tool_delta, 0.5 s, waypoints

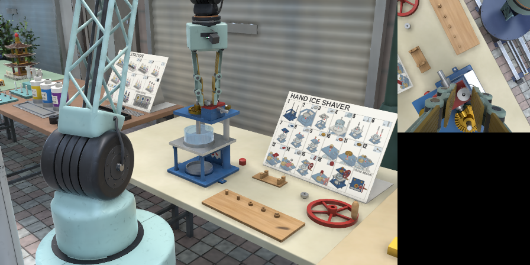R 20 375 1356, 0 100 0, -99 0 -17, 32. Base. Camera 686, -1 35 94, 100 3 0

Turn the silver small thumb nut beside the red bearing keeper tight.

R501500500500500406500 B499500500
